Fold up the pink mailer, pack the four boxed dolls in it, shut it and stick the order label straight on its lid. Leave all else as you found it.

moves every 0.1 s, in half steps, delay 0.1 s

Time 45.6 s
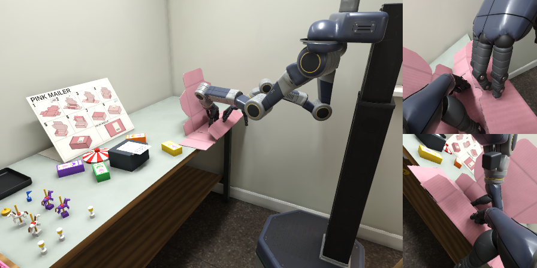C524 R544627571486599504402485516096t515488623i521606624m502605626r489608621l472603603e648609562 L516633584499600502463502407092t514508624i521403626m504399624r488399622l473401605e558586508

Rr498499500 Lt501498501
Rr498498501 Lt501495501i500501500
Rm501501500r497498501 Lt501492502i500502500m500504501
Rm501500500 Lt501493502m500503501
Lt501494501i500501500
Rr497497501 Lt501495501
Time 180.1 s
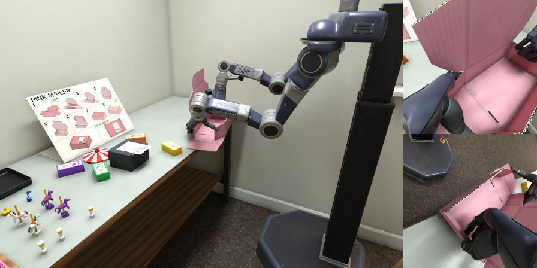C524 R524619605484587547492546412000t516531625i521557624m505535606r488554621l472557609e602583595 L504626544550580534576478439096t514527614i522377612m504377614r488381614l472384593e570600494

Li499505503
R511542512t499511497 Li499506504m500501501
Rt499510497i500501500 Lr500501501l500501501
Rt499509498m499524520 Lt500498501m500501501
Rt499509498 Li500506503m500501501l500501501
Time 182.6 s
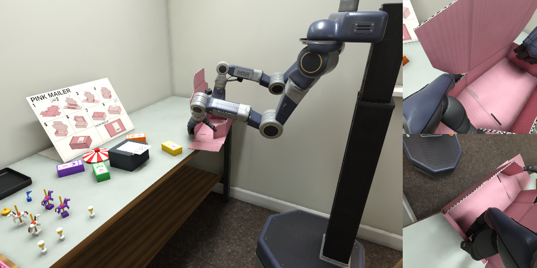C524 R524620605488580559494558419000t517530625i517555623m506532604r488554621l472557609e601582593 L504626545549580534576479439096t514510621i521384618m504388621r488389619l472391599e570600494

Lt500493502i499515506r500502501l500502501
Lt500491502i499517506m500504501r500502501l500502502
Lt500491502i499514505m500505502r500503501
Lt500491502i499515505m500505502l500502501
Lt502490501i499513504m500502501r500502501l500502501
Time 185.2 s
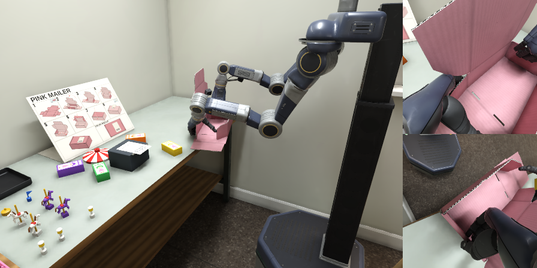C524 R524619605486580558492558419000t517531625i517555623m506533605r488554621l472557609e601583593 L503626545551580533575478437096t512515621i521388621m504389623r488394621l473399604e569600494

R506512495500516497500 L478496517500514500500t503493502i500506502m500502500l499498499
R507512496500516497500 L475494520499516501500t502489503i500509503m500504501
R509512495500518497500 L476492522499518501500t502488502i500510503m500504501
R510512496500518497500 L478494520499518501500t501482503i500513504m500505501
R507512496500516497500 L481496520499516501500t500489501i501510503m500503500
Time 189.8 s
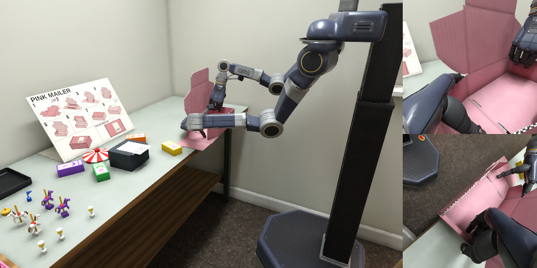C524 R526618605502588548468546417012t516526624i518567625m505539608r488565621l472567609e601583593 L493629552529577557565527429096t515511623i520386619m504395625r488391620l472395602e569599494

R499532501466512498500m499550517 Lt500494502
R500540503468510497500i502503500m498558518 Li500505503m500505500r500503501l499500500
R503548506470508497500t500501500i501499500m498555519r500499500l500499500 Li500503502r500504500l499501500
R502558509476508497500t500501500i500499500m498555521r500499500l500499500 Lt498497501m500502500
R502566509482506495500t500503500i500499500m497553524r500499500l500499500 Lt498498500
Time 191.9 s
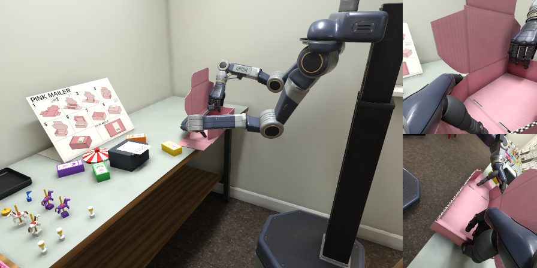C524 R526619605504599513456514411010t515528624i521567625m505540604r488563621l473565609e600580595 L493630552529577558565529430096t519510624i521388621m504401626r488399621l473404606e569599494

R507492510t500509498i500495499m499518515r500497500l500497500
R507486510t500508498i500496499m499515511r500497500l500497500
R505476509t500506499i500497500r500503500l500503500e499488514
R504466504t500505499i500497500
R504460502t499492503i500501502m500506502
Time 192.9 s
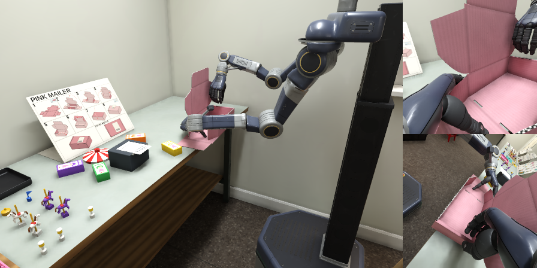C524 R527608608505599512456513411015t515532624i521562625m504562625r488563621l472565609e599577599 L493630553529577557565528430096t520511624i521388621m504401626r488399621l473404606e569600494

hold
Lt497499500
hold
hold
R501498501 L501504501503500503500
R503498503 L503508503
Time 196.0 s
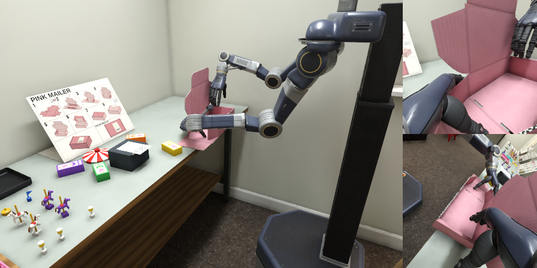C524 R527608609506599512456514411096t514489623i521602625m504606625r487606622l472601604e599576599 L493630553529577557565528429096t519511623i520389621m504401626r488399621l473404606e568599494

R484506450493534507500l500502499 L495494494493494504500t496499500m500498499r499498500l499495497
R484506447491538505500t500501500m500499500 L489490488486488505500t497501500i501503502m500495500r499495500l499493496
R484508447493538507500 L487490485481486503500t499506497i501501501m500490498r500491498l499490494
R484516450493536507500 L487490485479486503500t499503499i500504502m500494500r500495500l499493496
R488540460493528507500 L489492483479486503500t500505497i500498498m500493497r500493498l499493496
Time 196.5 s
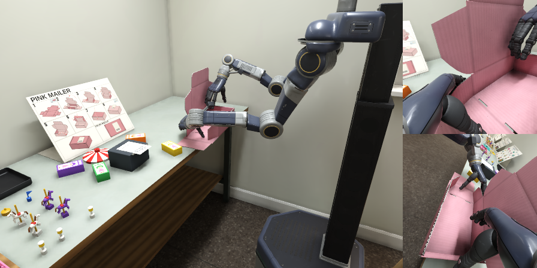C524 R523610596503600504430505429096t515489623i521605625m504605625r487605622l472604603e603586591 L490629550524583551569522431096t515513623i521390622m504395625r487394621l473400604e570600494

R491564473496518504500 L492496483480486505500t500502499i500499499m500497499r500498499
R499576487499510501500 L495498483480484505500t500506497i500495497m500495497r500496497l500496497
R503574497 L499500482479484503500t500501500i500499500m500499500r500499499l500497497
R506564503 L502502482479484503500t500504497i500496497m500496497r500496497l500496497
R505550506 L505504482481484503500i500497498r500497498
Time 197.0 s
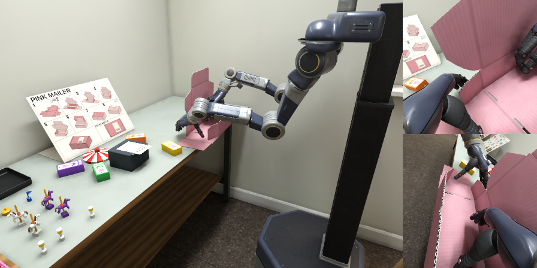C524 R520627590501600500419501441096t515489623i521605625m504604625r487605622l472604603e609594584 L488628545515592536578511439096t515519620i521388621m504387622r487387618l473394601e573601493

R504538504 L514504482481484503500
R501528501 L525504486481484503500t500499500i500501501m500501501r500501501l499497498
R506532500 L533504494481484503500i500503501m500501501
R506538500 L537504504484484504500t500488504i500508503m500505501r500506504l499502502
R504538499502500493500m498501502 L530500516489488502500t500497502i500501500m500505503r500504503
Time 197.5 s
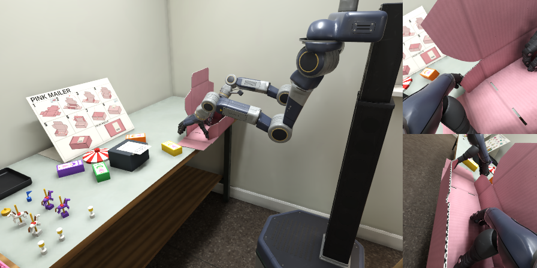C524 R520633591497600500419498441096t515489623i521605625m505604624r487605622l472604603e611596583 L492629540507598521587504450096t515520618i521387620m504386621r487386617l472390598e579604491

R506538500t500502501 L523498522494492500500t501499502i500497499r500505503l500506504
Rm497503503 L512500519497496500500t501506498m500503503r500505502
Rt500504501 L504504510m500505502r500506501l500504502
Rm497504503 L501504504497500500500m500505501r500505501
Rt500505501m496504503 L501506504496500501500m500505501r500505500l500501501
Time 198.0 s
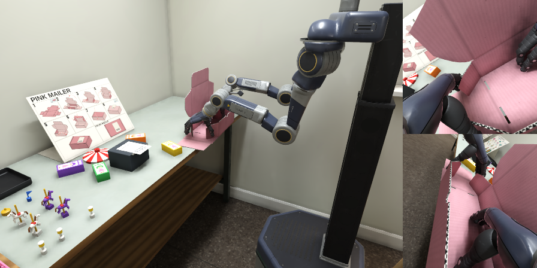C524 R520633590496600500420497441096t515487622i521605625m505602624r487605622l472604603e611596583 L498629543504599516590503457096t515519619i520386619m504392625r487394621l472397603e583605489

Rm496505502 L501506507m500506500r500504500l500499500
Rt499502500m496505502 L500506508t500493503i501504502m500502501r500499500
Rt499499499m495505502 L500508508
Rt499497499 L501508510t500493502i501505502m501500500r500499500l500501501
Rm495506502 L502508511497502500500t501497501i500504502m500502500
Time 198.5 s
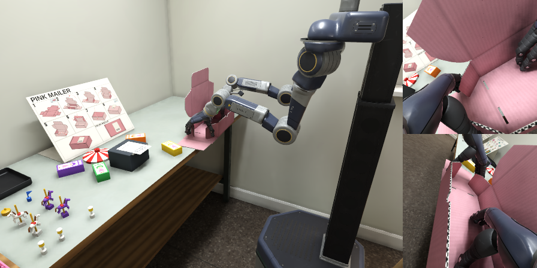C524 R520633591495600499420495441096t515488622i521605625m505603625r487605622l472604603e611596583 L498629544503599515590504458096t515515621i520388620m504398626r487397622l472397603e584605489

L504506513494502500500
Rm495508501 L505508517t501498501r500501500l500501500
L506508522t501497501i501502501m500501500l500501501
L507508526497500500500r500501500
Rm494509500 L510506529496500501500t500498501i501502501m500502500r500501500l500501501
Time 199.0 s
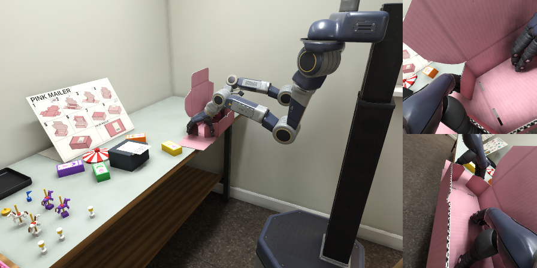C524 R520633590495600499420495441096t515487622i521605625m505602626r487605622l472604603e612596583 L500630547503599513590503457096t515510622i520392622m504400626r487398622l472399604e584605490

Rm494510500 L511506533t500497501i500502501r500502500
L512506537t501496501i500503501m500502500
Rm494510500 L514506539496502501500t501493502i501504502m500508500r500502500l500502501
L517506539t501489503i502509503m500508499r500507500l500506503
Rm495510500 L517504542t502487503i502510503m500509499r500508500l500506503
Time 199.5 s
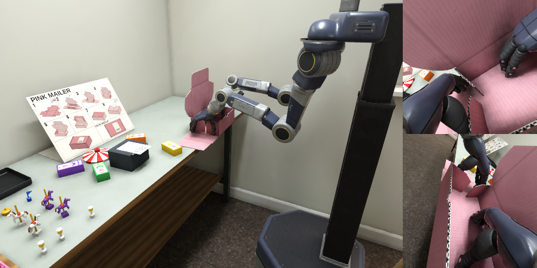C524 R520633590495600499420495440096t515487622i521605625m504604625r487605622l472604603e612596583 L503631554502599510590503457090t513505624i518396624m504404626r488400622l472400605e584604492

L514502539t502488502i502508502r500507500l500506502
L510502529t502491500i501505500m500504500r500504500
Rm496508500 L505502520t502493500i501504500m500501500r500499500l500499500
L502502514t501494499i500504500r500499500
Rm497506500 L501502510t501495499i500504500m501500500l501500500
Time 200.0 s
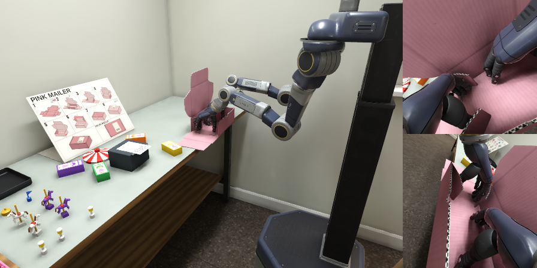C524 R520633591495600499420496441096t515487622i521605625m503607625r487605622l472604603e611596583 L507631562502599510590503457059t515487627i521410627m504414625r488408622l472407608e584603495

Rm497505501 Lt500501499i500501499m501498500r500499500l500499500
Rm498504501 Lt500511499i500496499m500494500r500498500l500498499
Rm498503501 Lt500517499i500493499m500492501r500497500
Rm498502501 Lt500515499i500494499m500492500
Rm499501501 Lt500512498
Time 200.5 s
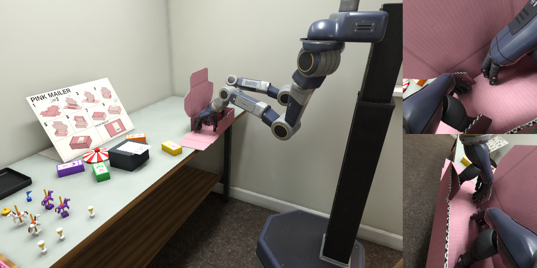C524 R520634591496600499419496441096t515487622i521605625m503609625r487605622l472604603e611596583 L508631563502599510590503457069t515493625i521408626m504410625r487406622l472405607e584603495

Rm499500502 Lt500508498m500496499
Rm499499502 Lt500506499
Rm499498502
Rt498499499 Lt500502500
Rm499497502 Lm501498500
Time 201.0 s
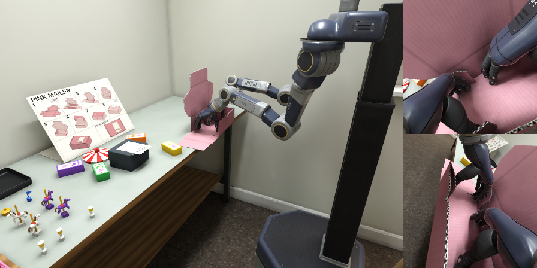C524 R520634591495600499419496441096t516487621i521605625m503608625r487605622l472604603e611596583 L508631563502600510590503457085t515505624i521405625m504405625r487405622l472405607e584603495

Rm500496502 Lt500498500m500499500
Rt497499500 Lt500492501i500503500m500502500
Rm500495502 L497502503t500486502i500506501m500504500
Rm500495503 L496504504t501486501i500506501m500504500
Rm500494503 Lt501494500i500502500m500501500
L497504503t500502500i500499500
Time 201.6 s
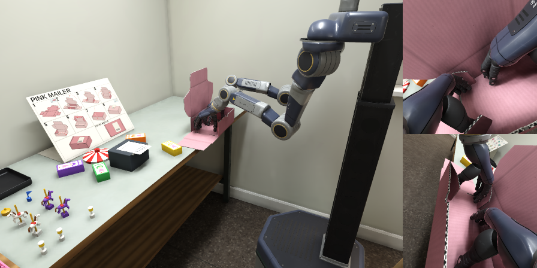C524 R520634590495600499419496441096t515486621i521605625m503608625r487605622l472604603e611596583 L507631563501599510590503457067t515492626i521411626m504408625r487405622l472405607e584603495

Rm500493503 Lt500506500i500497500m500498500
Lt500506500i500497500
Rt496500499m500492503 Lt500505499
Lt500504499i500498499
Rt496500500m500491503
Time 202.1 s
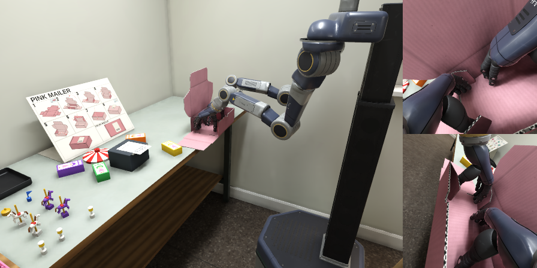C524 R519634590495600499419496441096t515485621i521605625m504607625r487605622l472604603e611596583 L507631563501599510590503457072t515495625i521408626m504407625r487405622l472405607e584603495

Rt496501500 Lt500503500m500499500
Rm500490503
Rt496501500
Lm500499500
Rm501489503
hold
Rm501488503
hold
hold
Rm500487503
hold
Rm501486503
Rt495501500
hold
Rm501486503 Lt500501500
Rm501485503
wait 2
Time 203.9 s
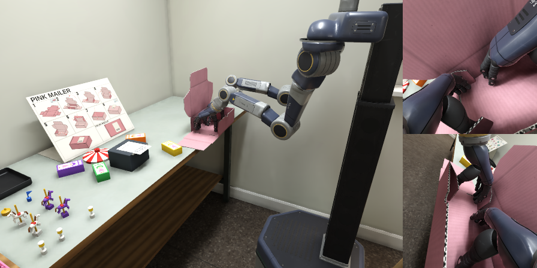C524 R519634590495600499419495442096t515485620i521605625m504606625r487605622l472604603e611596583 L507632563502600510590503457077t515499625i521407625m504407625r487405622l472405607e584603495

Rt495502500
Rm501484504
hold
hold
Rm501483503
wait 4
Rm500482502
L499502499m500499500
L488498478t500502500i500499501
Rm501482503 L478494452t500504500i500497501m500497500r500498500l500499500
L478490428503502506500t500505500i500496500m500495500r500496500l500497499
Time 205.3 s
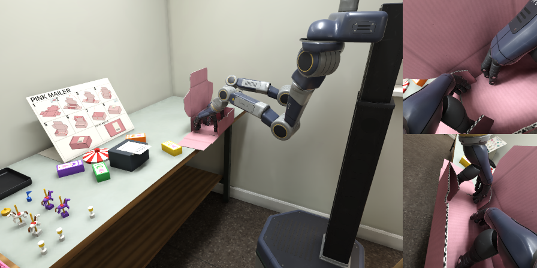C524 R519634590495600498419495442096t514484620i521605625m504605625r487605622l472604603e612596583 L506631561502600510590503456078t515499625i521406625m504407626r487405622l472405607e584603495

L483488413505504512500t501506499i500495499m500495499r500495500l500496498
L490488403506506522500m500496499r500496500
L499488404506508530500t500504499i500496500m500496500r500496500l500497498
L510490410508512533500l499496498
Rm501481503 L518496416510516532500t500502500m500498500r500498500
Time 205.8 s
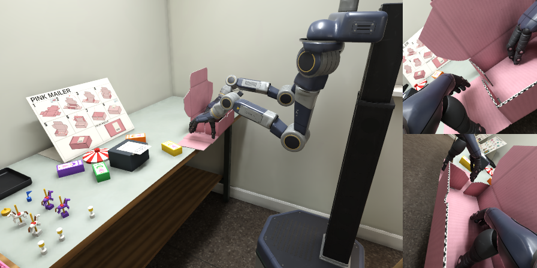C524 R519634590494600499419495442096t515484620i521605625m504605625r487605622l472604603e612596583 L502628538486598514586519453092t515507624i521399625m504400625r487399622l473402606e591608477

L527510432510522526500t500502500i500499500m500498500r500498500l499496498
L535524449512528522500t500502499i500498499m500497500r500498500l499496498e554484405
L543532464512532516500m500498500r500498500e541478408
L545536472514532512500t500502499i500497499m500498500r500498500l500498499e521470402
L538534479512528510500t500502500e496462395
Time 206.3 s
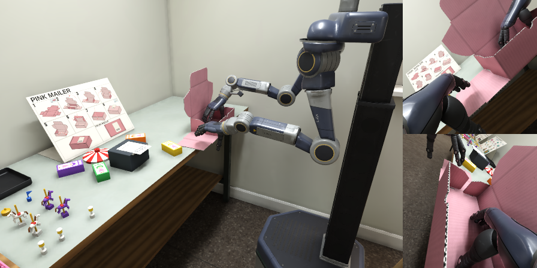C524 R519634590494600499419495442096t514484620i521605625m504605625r487605622l472604603e612596583 L510631521469590530566543439096t515510623i521399626m504396625r487395622l472397603e607606449

L529530482510522508500e480462407
L526528484508520506500t500499501i500499500m500501500r500501500l500501500e487472439
Rm501480502 L526534487511518509500t501500500i500498499m500499500r500499500l500499499e512488481
L525540488512516510500e534506523
L520542490515514513500t500501500l500500501
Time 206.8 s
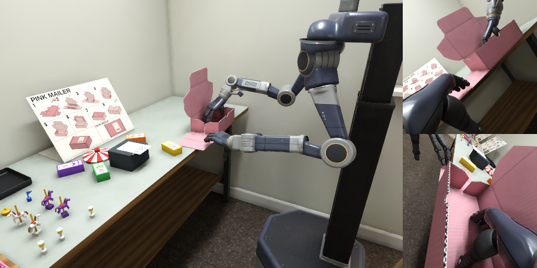C524 R519634590494600499419495442096t514484620i521605625m504605625r487605622l472604603e612596583 L519641515470583547546556431096t515512623i521396625m504394625r487394622l472396602e609599432

Rm501480503 L517550495519508515500
L510570499525500515500l500500501
L503578503526494517500r501505501
L498576504521492514500l500498499
L500560500513494505500l500499500
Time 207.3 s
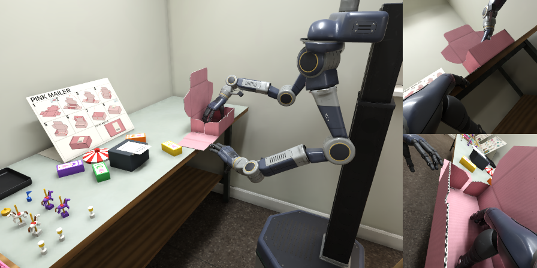C524 R519634590494600499419495442096t514484620i521605625m503606625r487605622l472604603e612596583 L521652514459566563535575444096t515512623i521394624m504393625r487375614l472397603e613604447

L502540496503496497500r500527512
Lr500507503
Lr500501501
Rt497502500 Lr500498500
Rm502479502
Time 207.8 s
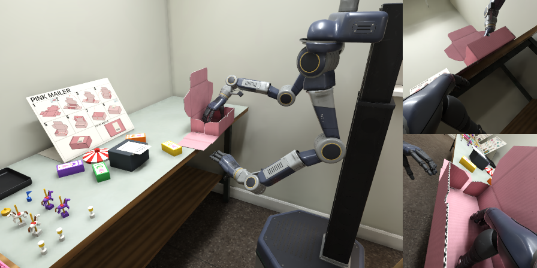C524 R519634590494600499419495442096t514484620i521605625m504605625r487605622l472604603e612596583 L521660514455560566534580450096t515512623i521394624m504394625r488395622l472396602e610606453

Rt497502501
L501500504
hold
hold
Rm501479502
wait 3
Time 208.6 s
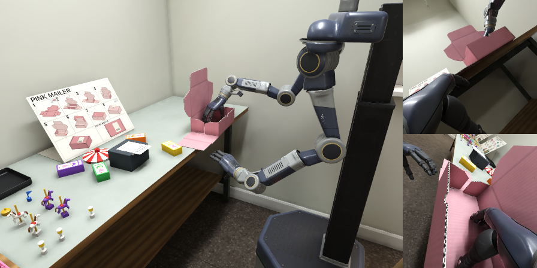C524 R519634590494600499419495442096t514483620i521605625m504605625r487605622l472604603e611596583 L521660514455561566534579450096t515512623i521394624m504394625r487394622l472396602e610606453

hold
hold
Rt498503500
Ll500499500
Rt498503501m501479503
hold
hold
hold
Rm500479502
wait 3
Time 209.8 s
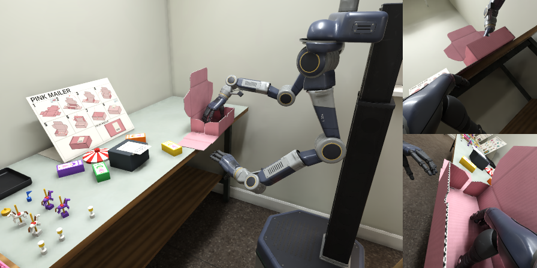C524 R519634590494600499419494441096t514484620i521605625m504605625r487605622l472604603e612596583 L521660514455561566534579450096t515512623i521394624m504394625r487394622l472397603e610606453

hold
Rt499502501
hold
hold
hold
Rm501479502
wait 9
Rm502479503 L482500513500490500500
L464500522500478500500
L455500528500474500500
L459498524500476500500
